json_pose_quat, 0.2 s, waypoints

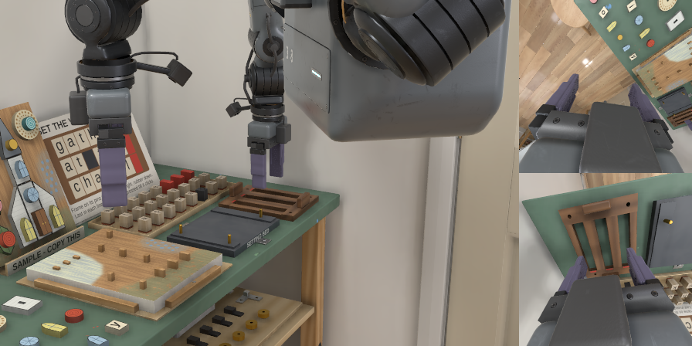R 0 -653 63, 0 0 -100, 59 81 0, 75. L 317 -46 268, 0 0 -100, 0 -100 0, 94. Base. Camera 319 927 587, -18 -94 -31, -98 19 0
{"right": {"position": [0.000, -0.653, 0.063], "rotation": [0.003, -0.311, -0.950, -0.002], "gripper": 0.075}, "left": {"position": [0.317, -0.046, 0.268], "rotation": [0.000, -1.000, 0.000, 0.000], "gripper": 0.094}, "base": [0.000, 0.000, 0.000]}

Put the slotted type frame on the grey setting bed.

{"right": {"position": [0.000, -0.652, 0.054]}}
